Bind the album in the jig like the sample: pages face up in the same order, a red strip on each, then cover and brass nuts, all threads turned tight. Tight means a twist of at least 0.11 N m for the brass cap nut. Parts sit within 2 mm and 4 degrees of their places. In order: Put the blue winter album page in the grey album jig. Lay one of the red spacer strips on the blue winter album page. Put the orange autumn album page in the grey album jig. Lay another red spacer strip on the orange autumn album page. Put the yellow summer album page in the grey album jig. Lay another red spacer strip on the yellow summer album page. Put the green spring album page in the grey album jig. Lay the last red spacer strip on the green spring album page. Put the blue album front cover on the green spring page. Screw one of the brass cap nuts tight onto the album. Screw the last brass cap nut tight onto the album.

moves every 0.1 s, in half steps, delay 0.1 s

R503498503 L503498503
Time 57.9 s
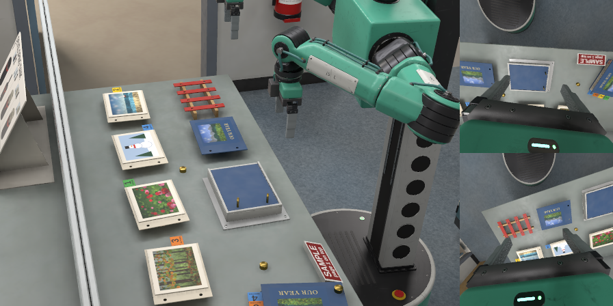C534 R505710717500600500516501401110e512674808 L538730623500600500516500401110e615691572

B501503501
B505511503
L500498500 B509523506
B514535509
B517545512
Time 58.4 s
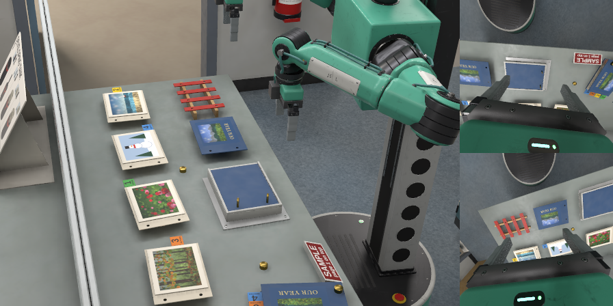C534 R503710710500600500517500401110e510674802 L538730617500600500517500401110e615691567

B520552515
B522557516
B524561517
B524562517
B523561517
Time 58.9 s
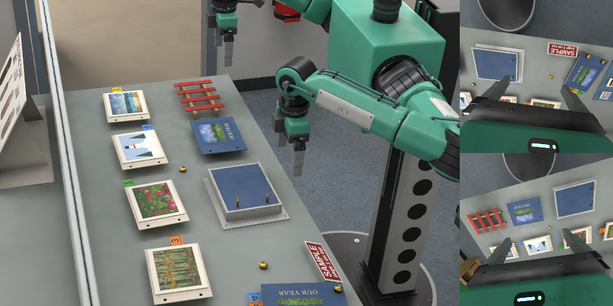C534 R499710671500600500522501403110e501674766 L538730580500600500523500403110e618691537

B522557516
R502498506 L504496505 B520551514
B517542512
B512532509
B508522506
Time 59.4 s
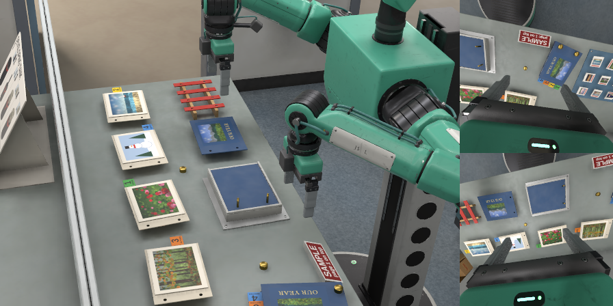C534 R496710633500600501528501404110e492674726 L541730545500600501528500404110e623691504

B504511503
hold
hold
hold
hold
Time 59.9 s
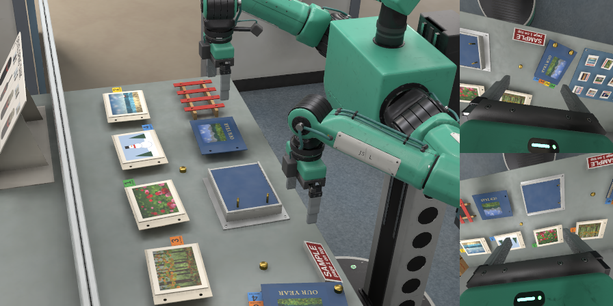C534 R496710631500600500528500404110e492674722 L541730543500600500528500404110e624690501

hold
hold
hold
hold
R496506512500506500460 L500502511504494499500
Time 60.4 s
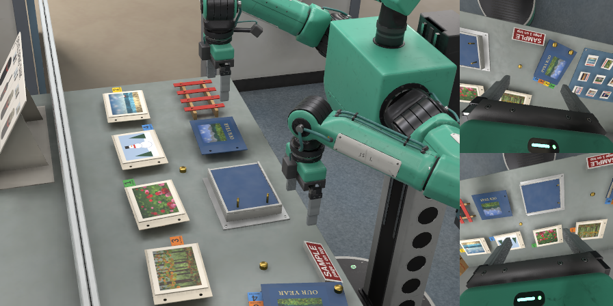C534 R496710631500600501528501404110e492674722 L541730542500600500529500404110e624691501

R488516521500512500460 L500510517510484499500
R476528536500520500460 L497518529518472498500
R467540550500528500474 L494524542525462498500
R457552564500538500500 L491532554533450497500
R449560573498544501500 L488538562539442495500
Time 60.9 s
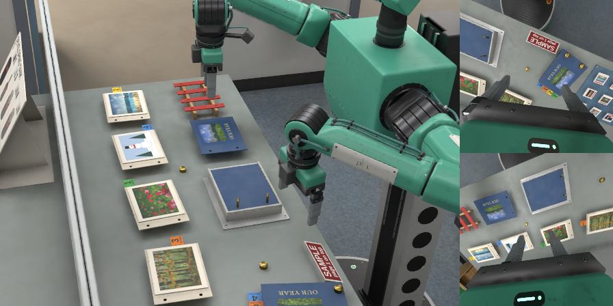C534 R490717639500600501511501401050e491678729 L540735549500599515550513414110e624692500

R445566579498548501500e504536577 L486540564542438494500
R444568581500550500500e507536574 L487540566544438491500
R444568581500550500500e509536569 L489540565544440487500
R445568579500548500500 L487540566546442480500
R443566579500548500500 L486538564548446475500e499530496
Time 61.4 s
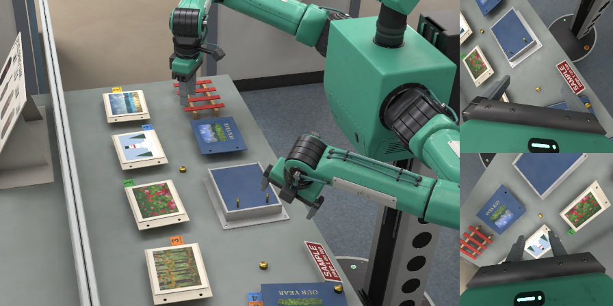C534 R475735659500600500467500406050e492687749 L536746565490586549588531464110e627700499

R443568579500550500500 L486538564550448472500e494536496
R443566579500550500500 L488536562547452471500e492526496
R443566579500550500500 L489534555545456471500e493516498
R443568579498550501500 L491530546539464478500e493522498
R443566579498548501500 L491526535528472484500e491520499
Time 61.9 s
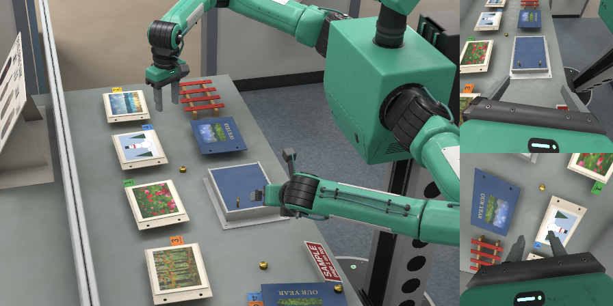C534 R459754680501600500428501430050e496697764 L532757580482563576598510516110e626707499

R446564576501546502500 L495520521518482490500
R449564571500544500500 L500514511509490495500
R457554558500536500500 L502508506
R467544545501528502500 L501504504502500499500
R482530527501518502500
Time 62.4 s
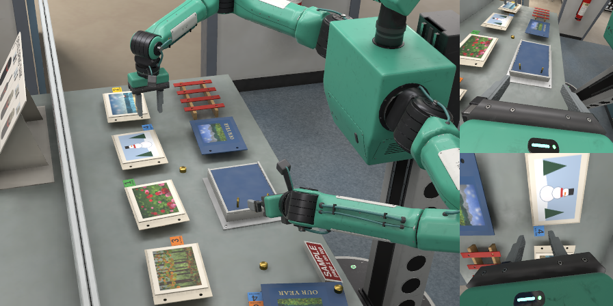C534 R445771698500600500407500463050e500706773 L531761585476555580596500528110e626710498

R491520516500510500500
R496510508500504500500
R501504502
R503500501e499494498
hold
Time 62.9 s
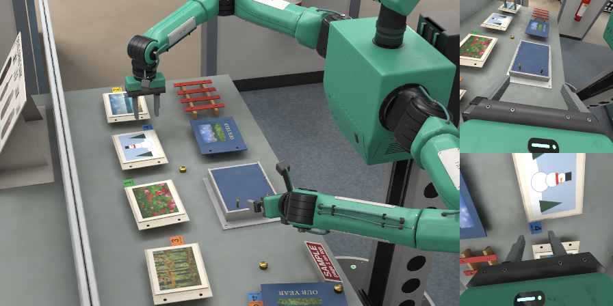C534 R443775701500600500405500469050e501708774 L531761585477554581596500528110e625710498

hold
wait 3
L504498501
hold
R503496501
hold
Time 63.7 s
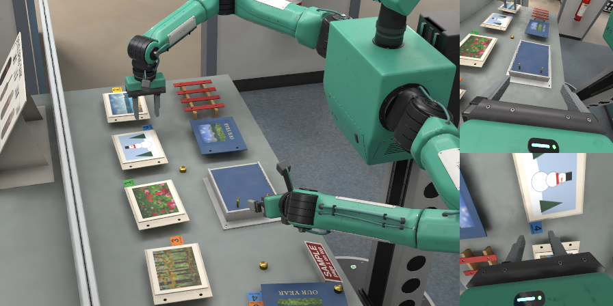C534 R443775701500600500405500469050e501707774 L531761584477555581596500528110e625710498

hold
hold
L503498501
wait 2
R502506499
R504516499
R503526497
R503532497
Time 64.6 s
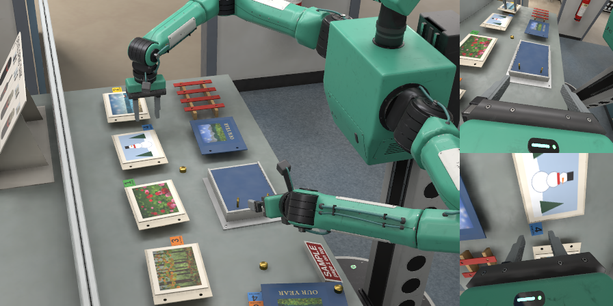C534 R444777701500600500405500469050e501708774 L531761585477555581596500528110e625710498

R502530499
R502526499
R502516499
R502510499
hold
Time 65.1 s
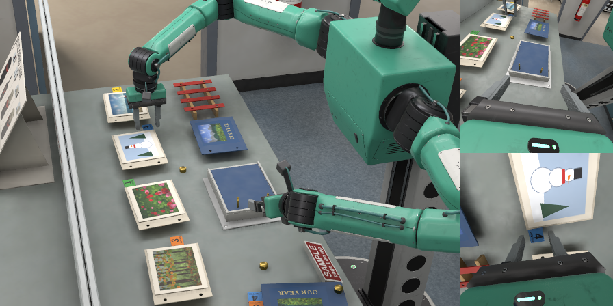C534 R444784700500600500405500469050e500711773 L531761585477555581596500528110e625710498

hold
R501498502500500500460
R501498502500500500460
R503498501500500500460
R503498501500500500471
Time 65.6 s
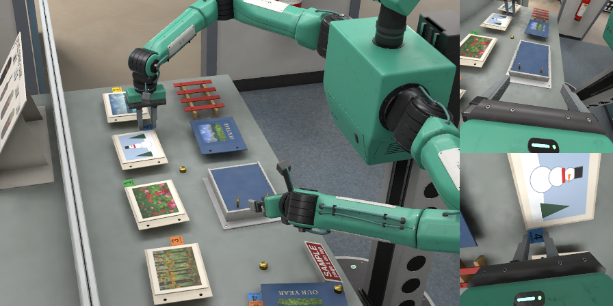C534 R443784700500600500405500469029e500711773 L531761585477555581596500528110e625710498

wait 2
R503492501
R504484501
R508472497
R516462492
R534454482
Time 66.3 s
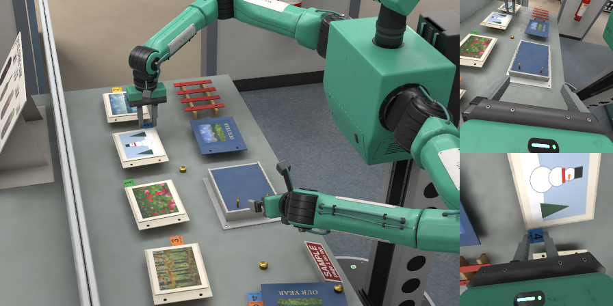C534 R444782700500600500405500469029e500710773 L531761585477555581596500528110e625710498

R553454471498502501500
R575460459e503482503
R594470448e498480494
R607482441
R614490437499502498500
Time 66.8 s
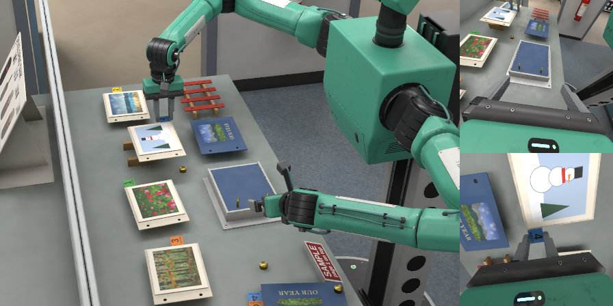C534 R462771689499600500405499470029e501704774 L531761585477555581596500528110e625709498

R615496436
R615498436
R615498436499502498500e473490452
R615498436e469488435
R612498438e467488431
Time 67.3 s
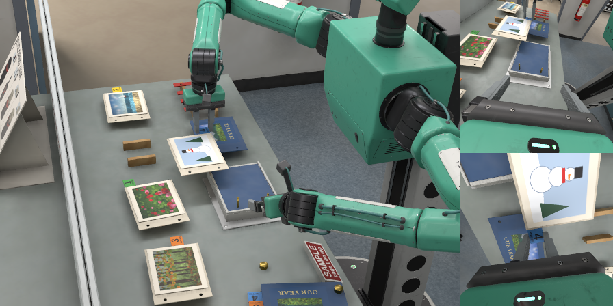C534 R489770674499600500404499471029e497703766 L531761585477555581596500528110e625709498

R607500441499500498500
R593502451
R575504461499502498500
R550504474
R531506485
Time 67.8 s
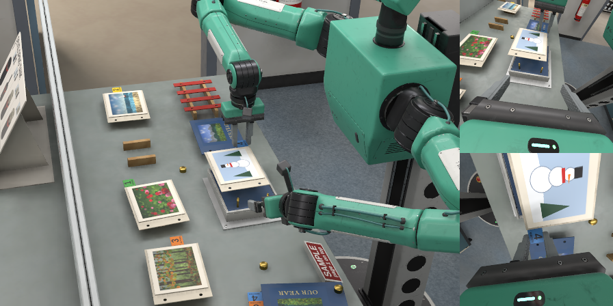C534 R515771659500600500404500472029e489701747 L531761584477554581596500528110e625709498

R517506494
hold
R501500502
hold
hold
